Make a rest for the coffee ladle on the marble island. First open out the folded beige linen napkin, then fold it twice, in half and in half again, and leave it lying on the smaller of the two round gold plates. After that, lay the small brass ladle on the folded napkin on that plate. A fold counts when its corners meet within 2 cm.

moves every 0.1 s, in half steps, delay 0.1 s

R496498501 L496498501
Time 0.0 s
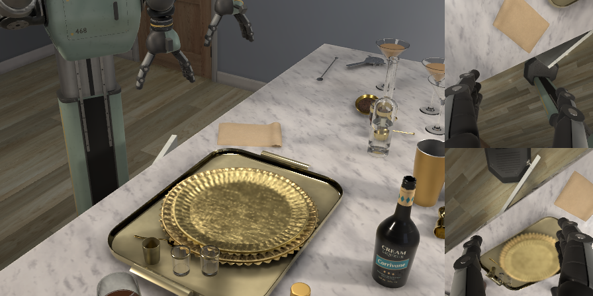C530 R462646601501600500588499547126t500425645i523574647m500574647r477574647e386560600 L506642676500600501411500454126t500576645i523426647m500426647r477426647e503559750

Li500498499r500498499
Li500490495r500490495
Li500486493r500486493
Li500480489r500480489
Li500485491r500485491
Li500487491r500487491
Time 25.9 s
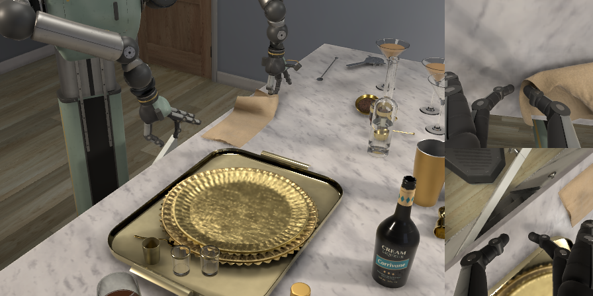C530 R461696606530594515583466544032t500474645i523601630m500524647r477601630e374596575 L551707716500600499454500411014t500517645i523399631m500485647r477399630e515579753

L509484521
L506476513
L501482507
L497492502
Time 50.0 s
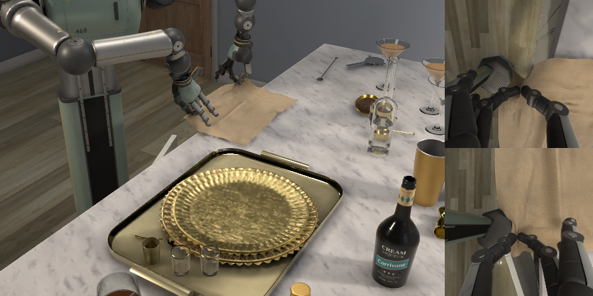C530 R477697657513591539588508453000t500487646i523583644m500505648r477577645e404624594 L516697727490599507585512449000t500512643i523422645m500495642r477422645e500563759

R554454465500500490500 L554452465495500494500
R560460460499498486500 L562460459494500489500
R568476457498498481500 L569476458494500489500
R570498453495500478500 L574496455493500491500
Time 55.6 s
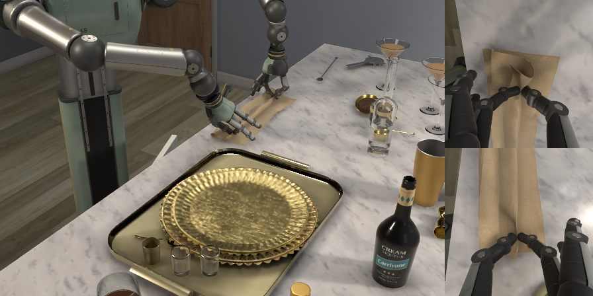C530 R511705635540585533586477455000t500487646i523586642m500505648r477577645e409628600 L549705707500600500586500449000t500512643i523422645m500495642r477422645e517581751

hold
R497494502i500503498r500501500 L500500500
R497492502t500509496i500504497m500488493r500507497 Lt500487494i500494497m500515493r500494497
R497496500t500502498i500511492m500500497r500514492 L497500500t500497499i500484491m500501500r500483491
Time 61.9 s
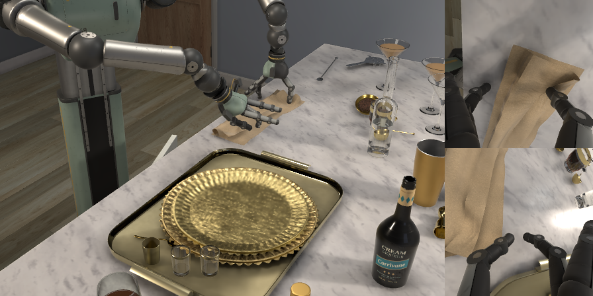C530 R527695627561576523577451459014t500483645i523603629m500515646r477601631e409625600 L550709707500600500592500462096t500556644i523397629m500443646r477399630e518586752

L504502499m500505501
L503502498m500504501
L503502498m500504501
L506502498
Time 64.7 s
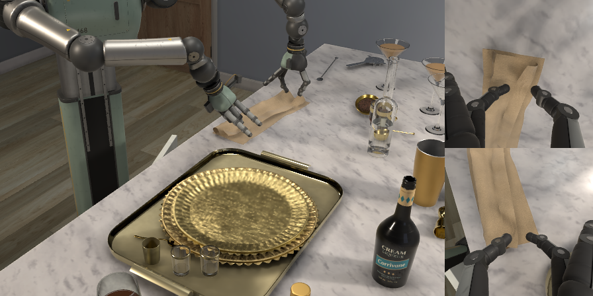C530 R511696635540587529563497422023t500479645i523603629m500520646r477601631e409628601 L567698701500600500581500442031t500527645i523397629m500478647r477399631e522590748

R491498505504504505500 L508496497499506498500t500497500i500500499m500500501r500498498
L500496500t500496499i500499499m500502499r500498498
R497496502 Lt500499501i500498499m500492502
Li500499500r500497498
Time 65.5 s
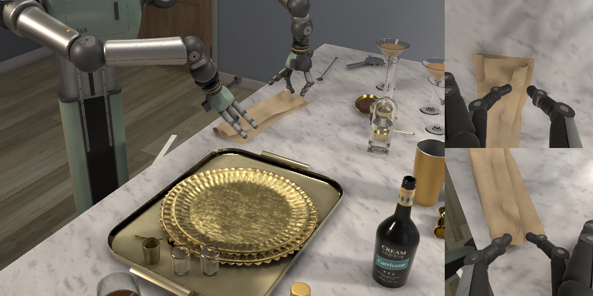C530 R510698636539587529560500420021t500480645i523603629m500518646r477601631e409630601 L569700699500600500577500436024t500523645i523398629m500481647r477398629e523592747

R498534504500502500500i500501499m500501501r500504497 L489534493500516500500t500498500
R498534504500504500500t500498501r500504496 L491532495500516500500
R497532505m500501501 L492528496500516500500i500498498
R497524502499502498500r500501499 L495520497500512500500i500498498m500499500
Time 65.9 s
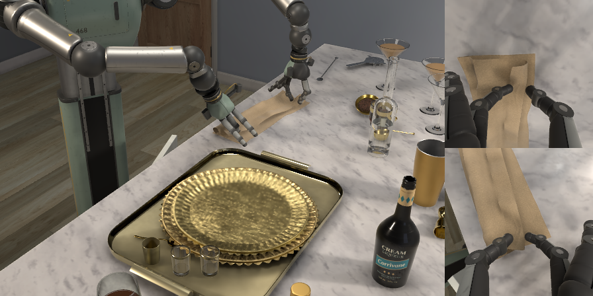C530 R510705636539588528558500419020t500481645i523603629m500518646r477602630e409634603 L568707698500600500568500427021t500521645i523401632m500482647r477398630e525597745

R497516502 L494516499502508499500
R498508501
L497506502i500498498
L498504501m500498501
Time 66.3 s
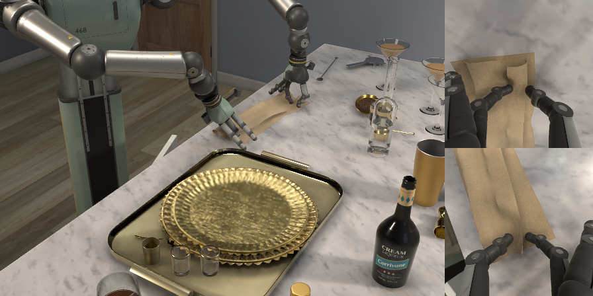C530 R510708637540587528558500418020t500481644i523603629m500518647r477603629e409635603 L568708697501600501564500424020t500520645i523402633m500483646r477398630e525598745

Li500495495
R497504500t500498501 Lm500498501
Lt500501501m500498502
Lm500497502
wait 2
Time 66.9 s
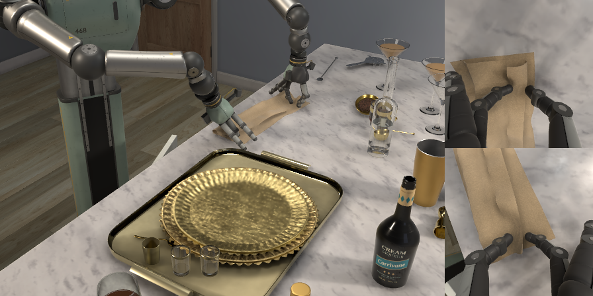C530 R510708637540587528558500418020t500481644i523603629m500518646r477603629e409635603 L568708697500600501564500423020t500520645i523402633m500482646r477398630e525599745

R497504500501500502500 L496502501
R497504500502500503500t500497501 Lt500502501
Lt500502500m500496502
Rm500501501 L497502502
Rt500498501
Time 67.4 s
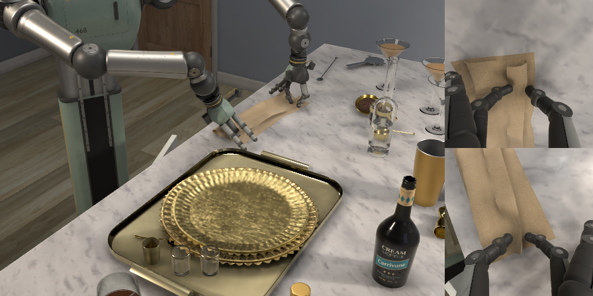C530 R511708637539587529558501418020t500480645i523603629m500518646r477603629e410635604 L568708697500600501564500424021t500521645i523402633m500482646r477398630e525598745

Rm500502501
hold
Rt500498501 Lt500499500m500495502
hold
R496502501 L496502501501500502500
Rm500503501
L497502502501500502500
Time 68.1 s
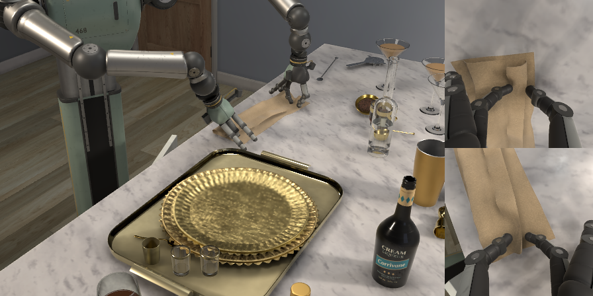C530 R511708637539587529558502418021t500480645i523603629m500518646r477603629e410635604 L568708697500600502564501423021t500521645i523402633m500482647r477398630e526599745

Lm500495501
hold
Lm500495501
hold
Rt500499501
R497504500t500502500m500500501 Lt500498500m500500501
R498504497t500506500m500496500 L496500501t500495500m500505500
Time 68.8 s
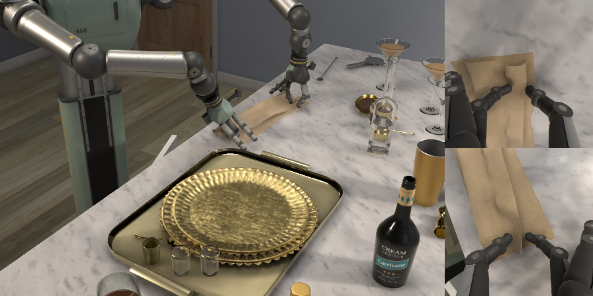C530 R511708637539587529558502418020t500480645i523603629m500518646r477603629e410635604 L568708697499600502564502423022t500520645i523402633m500481647r477398630e526600745

R499502496m500495500 L499500498
R501504494t500506500m500495500 L500502497t500495500m500506500
R501504494t500506500m500495500 L500502497t500495500m500505500
R499502493t500506500m500495500 L500502497t500495500m500505500
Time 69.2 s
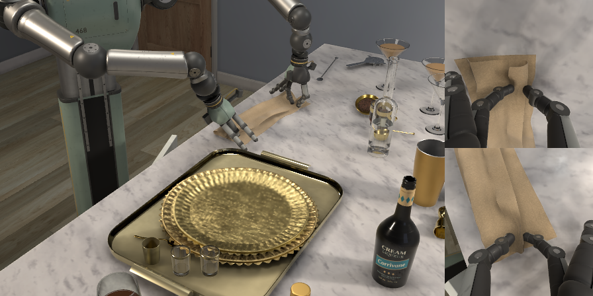C530 R511708636539587530558502418010t500485645i523603629m500513647r477603629e410634604 L568708697499600502564502423012t500515645i523402633m500486647r477398630e526601745

R499502493t500506500m500495500 L500502497t500495500m500505500
R501504494t500506500m500495500 L500502497t500495500m500505500
Rt500506500m500495500 L502502499500498500500t500494500m500501500
Rt500504499m500494499 L500502500t500494500
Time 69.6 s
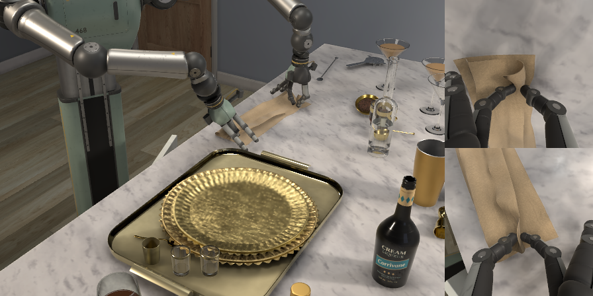C530 R511707635539587530558502419002t500490646i523603629m500509648r477603629e411634604 L569708696499600502564502424005t500510645i523402633m500488647r477398630e526603744

R498504497t500501499m500493499 Lt500494499
Rm500492499 Lt500493499
Rt500507497i500499501m500491496r500499501 Lt500495498m500507497
Rt500516493i500495504m500480489r500495504 L495502504t500488494i500498498m500520491r500502501
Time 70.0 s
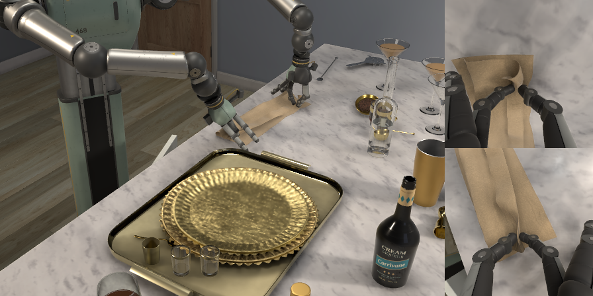C530 R512707635539587529558502418000t500489646i523603629m500506648r477603629e411634604 L569708695499600502565502424003t500507646i523402633m500486647r477398630e526603744

R496502501t500524488i500494505m500470480r500494505 Lt500481489i500501501m500531484r500505504
Rt500525487i500494505m500467478r500494505 Lt500479487i500504503m500533481r500507506
R496502501i500494505r500494505 Li500505503r500506504
Ri500494505r500494505 Li500505504r500504503
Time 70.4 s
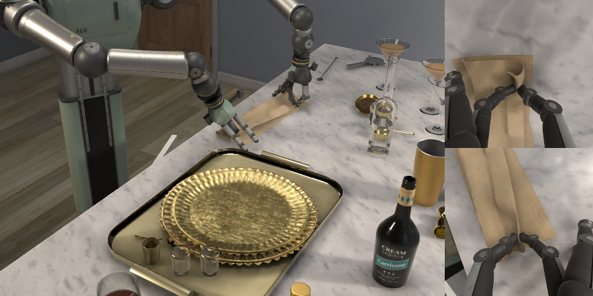C530 R512707635539587529558502418000t500491645i523596635m500507647r477596635e411634604 L569708695499600502565502424000t500506645i523407637m500488646r477407637e526603744

Ri500493505r500493505 Li500507504r500503502
Ri500494504 Li500507504r500505503
Rr500494504 Lr500503502
Ri500496502r500493504 Li500506503r500503502
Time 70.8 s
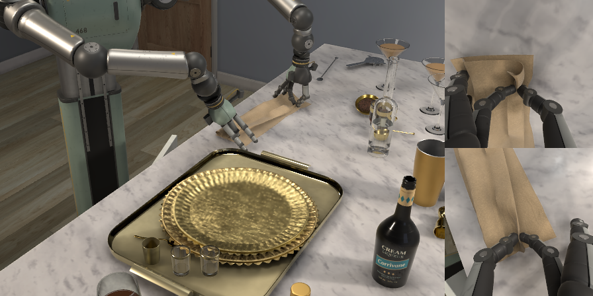C530 R512707635539587529558501418000t500491645i523589640m500507647r477593637e411634604 L569708695499600502565502424000t500506645i523414641m500488646r477412640e526603744

R496500501500498500500i500496502 L495496504i500506503r500503502
R493488501498494497500i500496502r500493504 L492484506500494500500i500506503r500502501
R493472501495488494500i500495503r500493504 L491466507499490498500i500505502
R493450501494478489500i500495502r500493504 L486446508498484497500
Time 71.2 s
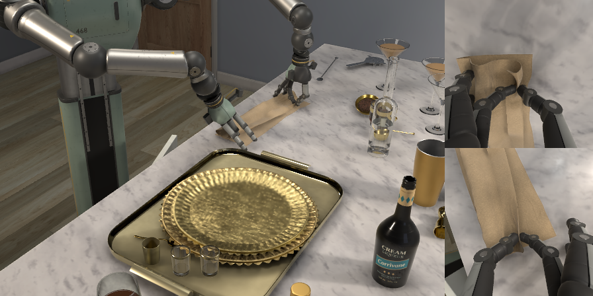C530 R512705635540587528561498421000t500492645i523584643m500507647r477586641e409633602 L569705696499600502567502426000t500506645i523421644m500488646r477414642e526599745

R490438503490472487500t500519490i500496502m500471483r500493504 L480434513497480500500r500502501
R487436503489468486500t500513494i500497501m500480490r500494503 L473432521497480500500
R487438503490464487500t500511495i500496501m500483491 L471436525499480498500r500503501
R488442504491466489500i500497501 L470444524500480500500r500502501
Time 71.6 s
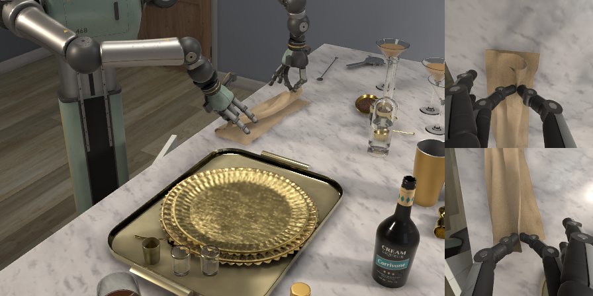C530 R510692635541586532578485439000t500492645i523578645m500507647r477579645e407626597 L564691700500600500578500437000t500506645i523423645m500488646r477417643e519584749

R488450504494470489500r500498501e496462488 L473454521501482502500r500503501
R491464502495478491500e498470491 L480466516501488502500r500503501
R494476502496486495500r500499500e500482500 L486476511500492500500
R496488501499494498500 L492488506r500503501
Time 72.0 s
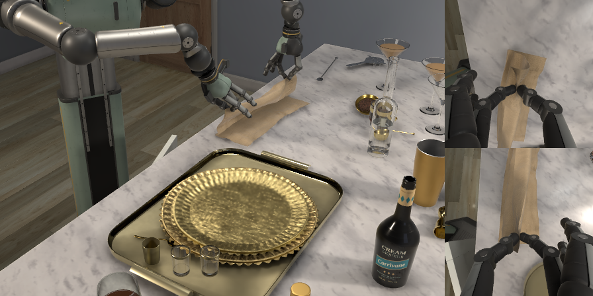C530 R508684636541585535586478453000t500492645i523577645m500508647r477577646e406620595 L560684703500600500584500446000t500506645i523423645m500488646r477420644e515578753

hold
hold
hold
R496498501
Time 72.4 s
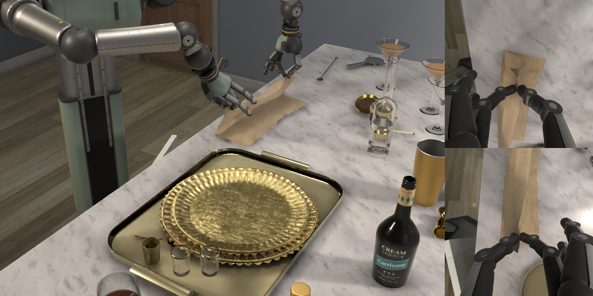C530 R508683636540584535586478454000t500492645i523577645m500508647r477577645e406620595 L560684704500600500584500446000t500506645i523423645m500488646r477422645e514578753

hold
hold
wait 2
R495482504 L491480505
R492462503498498501500 L486460508499500498500
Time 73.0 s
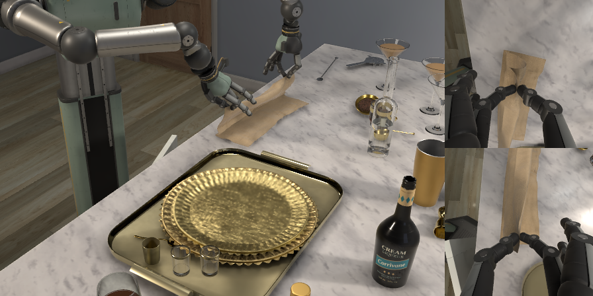C530 R508682636540584535586478454000t500492645i523577645m500508647r477577645e406619595 L559682704500600500584500446000t500506645i523423645m500488646r477422645e514577753

R488438504500498503500 L478438515496500495500
R486420508499500506500 L471422518496500495500
R485410510499500506500e509430511 L468412520496500495500
R485408510499500506500e503418510 L468410520496502495500
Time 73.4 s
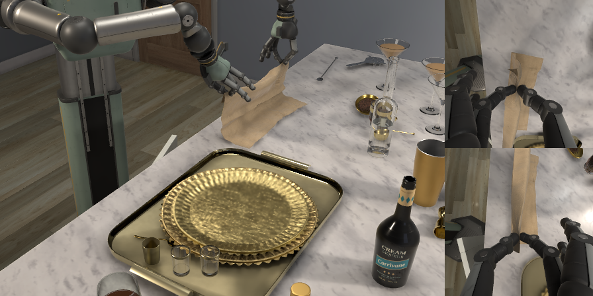C530 R506666637537586535587481455000t500492645i523577645m500508647r477577645e407608595 L555667707504600498584496446000t500506645i523423645m500488646r477422645e503567759

R477410513501500507500e499418511 L465412523
R468412520500500510500e496420514 L460414527499500498500
R459418525501500512500e490420513 L455418530
R452422530503500513500e487430513 L449422532
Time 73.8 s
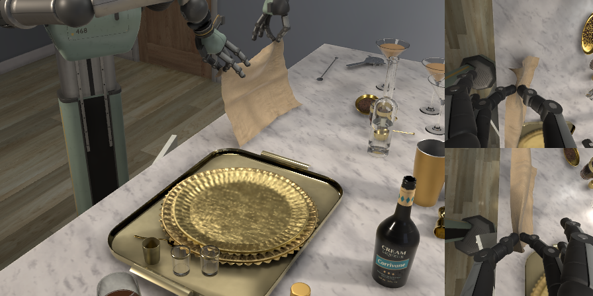C530 R500648641531588535588487454000t500492645i523577645m500508647r477577645e405591597 L547648713506600496584493446000t500506645i523423645m500488646r477422645e488559765

R452428530504500512500e486436514 L449426532501500502500
R457436526503500510500e487444516 L454432529
R466450519502500509500t500512494i500501500m500481490e490452516 L465448523e466490509
R476464514502500506500t500511495m500482491e491460515 L476464514500500503500e487504510
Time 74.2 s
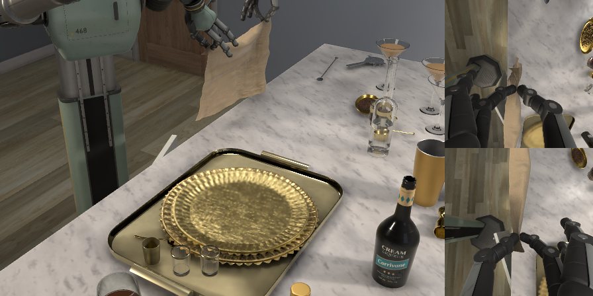C530 R491634647525590537589495454000t500492645i523577645m500508647r477577645e401578599 L537634719505600497584494446000t500506645i523423645m500488646r477422645e475554768

R489482509e495478509 L488482507e501506504
R495494504501500502500 L495494504
hold
hold
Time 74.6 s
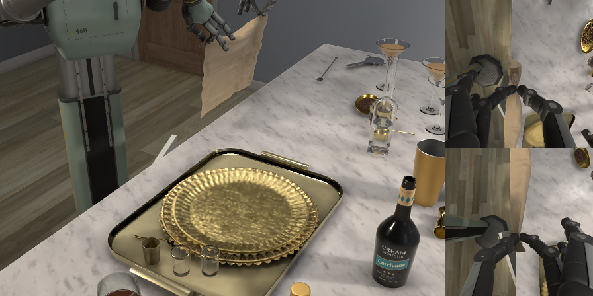C530 R490632648523590538589497454000t500492645i523578645m500508647r477577645e400575600 L536632720504600497584495446000t500506645i523423645m500488646r477422645e474555769

hold
hold
hold
R496498501
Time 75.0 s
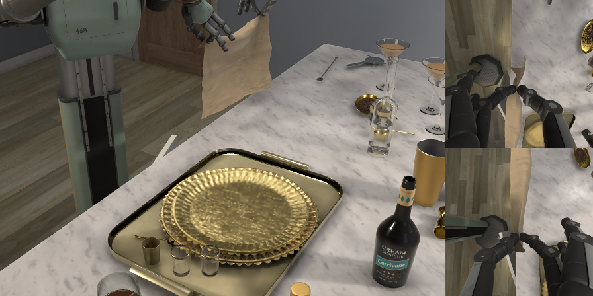C530 R489632648523590538589497454000t500492645i523578645m500508647r477577645e400575600 L536632719504600497584495446000t500506645i523423645m500488646r477422645e474555769

L496498501
hold
hold
hold
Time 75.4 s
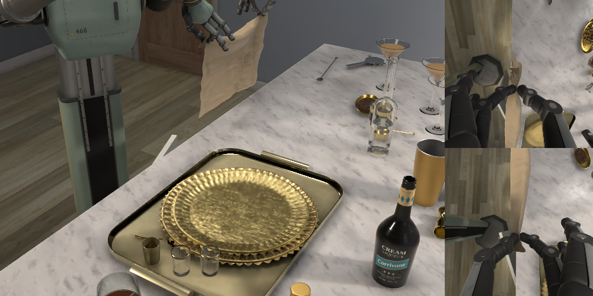C530 R489632648523590538589497454000t500492645i523578645m500508647r477577645e400575600 L535632719504600497584495446000t500506645i523423645m500488646r477422645e474555769

hold
R498502501 L500500500
R506512495498500497500 L508512494
R519526488498500494500 L519526485502500499500
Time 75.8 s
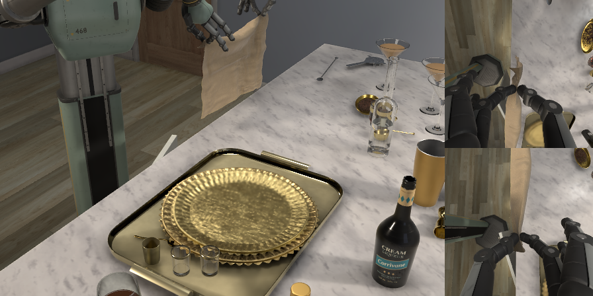C530 R490633648524590537589496454000t500492645i523578645m500508647r477577645e400576600 L536633719504600497584495446000t500506645i523423645m500488646r477422645e475555769

R534542478497500490500 L533542477
R545556470496500485500 L543554471
R548564467495500484500 L548562467
R548566470492500481500t500512494m500481490 L550566466
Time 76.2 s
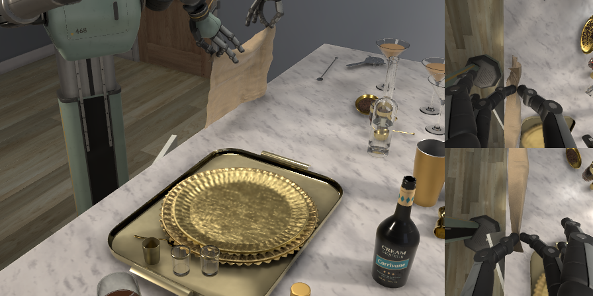C530 R500645641532588535588486454000t500492645i523578645m500508647r477577645e403584598 L546645713504600498584495446000t500506645i523423645m500488646r477422645e488559765

R548566470491500479500t500515493m500477488 L550566466
R545566470493500478500t500517492m500474486e507544489 L548564467
R546566468491500476500t500519490m500472483 L548564467
R547568466491500476500t500520489m500469481 L548566467
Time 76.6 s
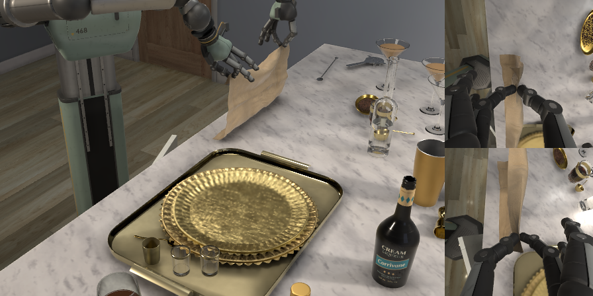C530 R511659634546584530585470456000t500492645i523578645m500508647r477577645e404593596 L557660705504600498584495446000t500506645i523423645m500488646r477422645e503566758

R548568467493500478500t500522487m500466478 L551568468
R548566467493500478500 L551568468
R546562468490500477500t500522488 L550560466
R545556470490500477500 L548552467
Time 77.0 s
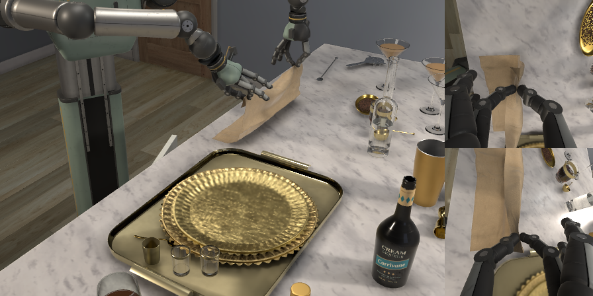C530 R523674626558577525579454459000t500492645i523578645m500507647r477577645e407606595 L569674698504600498584495445000t500506645i523423645m500488646r477422645e516577749

R537540476492500481500e513536510 L539538475
R525524483494500487500 L526524485
R511508491497500492500t500520490i500499500m500470482 L511508494
Rt500514494i500498501m500478489r500499501
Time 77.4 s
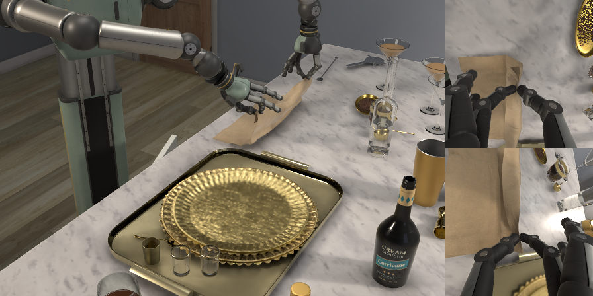C530 R530681622566572522574444461000t500492645i523578645m500507647r477577645e408611597 L576681693504600498584495445000t500506645i523423645m500488646r477422645e522584744

Rt500511495m500483492
L496496501
Ri500500499
Ri500501499r500501499 L498498501500498500500
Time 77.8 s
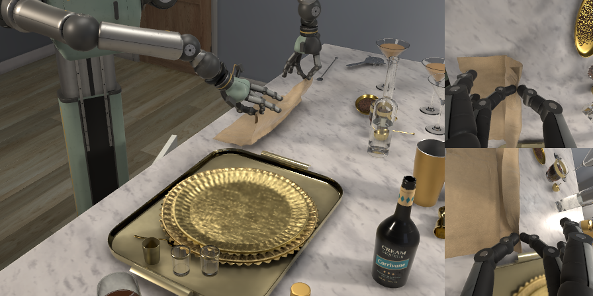C530 R530680622566572522573444461000t500492645i523576646m500508647r477577646e408611597 L576681693505600497584495445000t500506645i523423645m500488646r477422645e522584744

hold
R498498501
hold
hold
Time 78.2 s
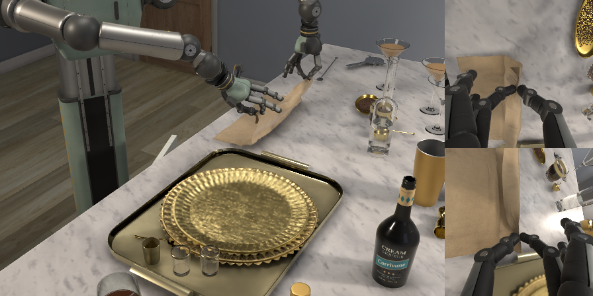C530 R530681622566572522573444461000t500492645i523577645m500508647r477578645e408612597 L576681693504600497584495446000t500506645i523423645m500488646r477422645e522584744

hold
R482502506501500507500 L479502509501500502500
R467508516505502516500 L460508521502498503500
R451514526510502523500 L442514530502496503500
R441522529512502529500 L429520539502496506500
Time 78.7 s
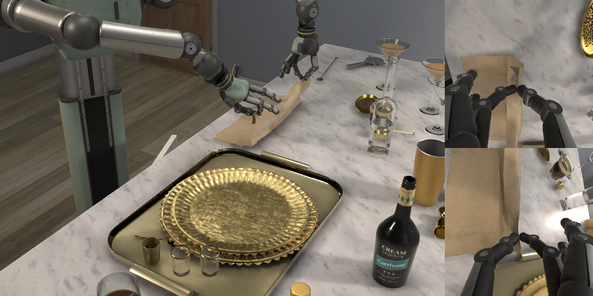C530 R526682624560576523577451459000t500492645i523577645m500508647r477578645e408611597 L571683696503600499585497447000t500506645i523423645m500488646r477422645e519582748

R441534526512500529500 L427532540501496504500
R446544525512500529500 L431546539501496502500
R452552523511500524500 L436552535501496502500
R458552521512500521500e513520513 L442554533501496502500
